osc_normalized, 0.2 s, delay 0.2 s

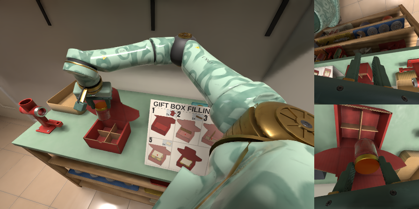R 544 -188 238, 29 -11 -95, 61 78 10, 49. L 521 255 237, 2 -39 -92, 100 0 2, 24. Base. Head -48 42. Camera 122 -62 581, 50 -55 -67, -74 -67 0

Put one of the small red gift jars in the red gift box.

[0.057, 0.000, -0.130, -0.039, 0.016, 0.027, 0.28, 0.000, 0.000, 0.000, 0.000, 0.000, 0.000, 0.56, 0.000, 0.000, 0.000, 0.000, 0.000]
